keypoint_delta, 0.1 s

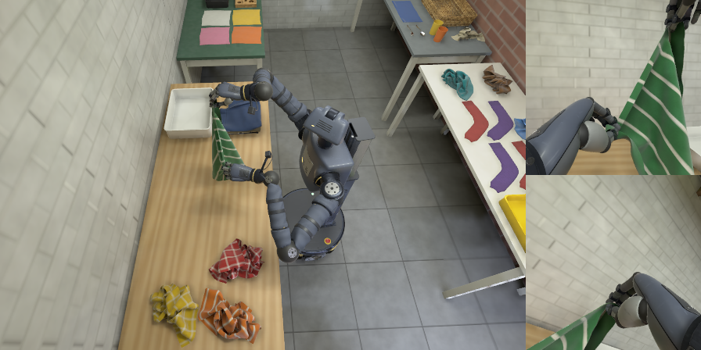R -207 837 867, -64 77 9, -76 -64 10, 0, tips 17 46 122, 21 56 126, 4 51 125, -13 48 121, -28 49 109. L -162 1071 723, -55 57 61, 82 53 24, 0, tips 14 -49 121, 21 -56 125, 4 -60 125, -13 -54 122, -28 -56 109. Base. Camera 1423, -1 85 53, 100 1 0

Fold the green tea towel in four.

R500499500t501521489i498483492m501493496r500500500l500500500 L500500500500501499500501499t503490496i499510496m500504498r500500500 B500500500
